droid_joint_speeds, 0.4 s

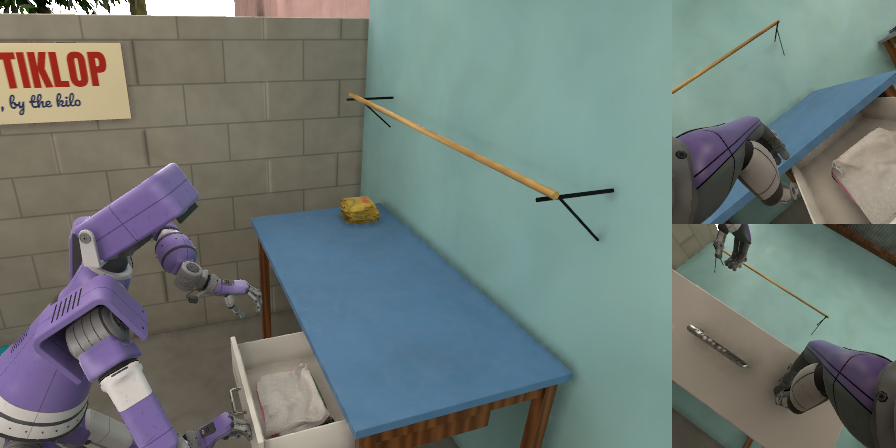R joints 59 41 -115 103 -72 -91 124, 367 -111 698, 76 11 -64, 63 9 77, 0, tips 14 42 124, 22 51 126, 4 49 125, -13 51 122. L joints 110 74 -116 144 -8 -61 96, 445 186 887, 42 -7 -91, -89 15 -42, 36, tips 15 -21 124, 21 -72 126, 4 -72 125, -13 -73 122. Torso joints 391. Base. Camera 240 -1147 1804, 31 85 -42, 94 -33 3

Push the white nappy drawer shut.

[0.12, -0.06, 0.04, -0.17, 0.08, 0.10, 0.11, 1.00, 0.000, 0.000, 0.000, 0.000, 0.000, 0.000, 0.000, 0.000, 0.000, 0.000, 0.000, 0.000, 0.00, 0.00, 0.00, 0.00, 0.00, 0.00, 0.00, 0.62, 0.000, 0.000, 0.000, 0.000, 0.000, 0.000, 0.000, 0.000, 0.000, 0.000, 0.000, 0.000, 0.000, 0.000, 0.000, 0.000]
